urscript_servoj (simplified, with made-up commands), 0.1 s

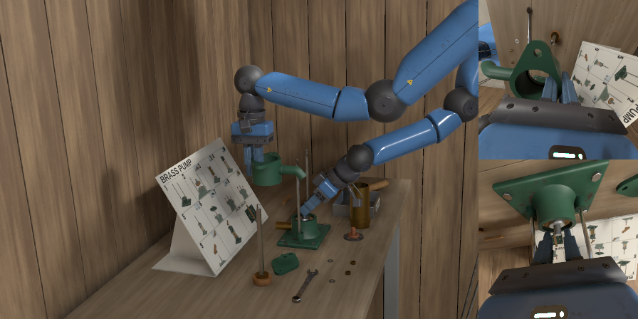R joints -31 14 61 -34 -39 51, 597 2 870, 70 1 -71, -1 100 0, 24. L joints 4 39 67 0 -106 -94, 652 255 1061, 0 0 -100, 100 0 0, 11. Torso joints 830. Base. Camera 141 1584 1497, 37 -89 -27, -93 -37 -6
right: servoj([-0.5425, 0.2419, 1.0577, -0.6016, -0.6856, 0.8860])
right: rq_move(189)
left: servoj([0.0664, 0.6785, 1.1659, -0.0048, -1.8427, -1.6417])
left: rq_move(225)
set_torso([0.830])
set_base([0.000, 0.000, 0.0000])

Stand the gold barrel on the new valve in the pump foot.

right: servoj([-0.5479, 0.2076, 1.1693, -0.5584, -0.7525, 0.8297])
left: servoj([0.0654, 0.6833, 1.1666, -0.0060, -1.8583, -1.6411])
left: rq_move(255)
set_base([0.000, 0.000, 0.0001])
